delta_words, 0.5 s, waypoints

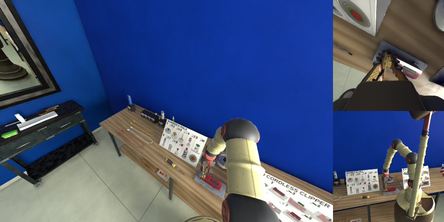R 304 942 456, 0 100 -1, 100 0 -8, 13. Base. Camera 1013, 0 59 81, 100 0 0

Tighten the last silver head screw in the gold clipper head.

R left 1 down 5 ccw 17 close 13 B500500500
